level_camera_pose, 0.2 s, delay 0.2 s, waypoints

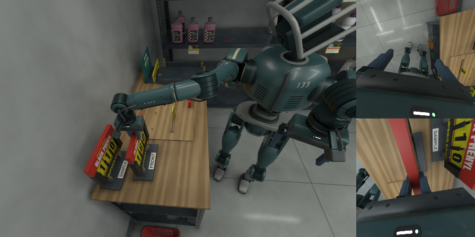R -225 609 420, 0 100 0, -100 0 6, 19. L 318 444 236, 0 100 0, -87 0 50, 110. Base. Camera 863, -4 76 65, 100 5 0
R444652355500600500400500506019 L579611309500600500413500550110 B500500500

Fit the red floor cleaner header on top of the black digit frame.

R444655355500600500400500505000
